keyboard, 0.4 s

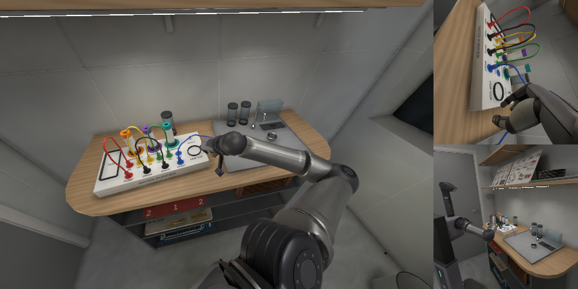R -29 449 398, 8 94 35, -86 -12 50, 9, tips 13 24 104, 13 55 105, 5 36 62, -8 34 55. Base. Head -43 45. Camera 1411, 0 70 71, 100 0 0

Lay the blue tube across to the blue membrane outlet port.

> d68 f4 w49 k5 e24 l1
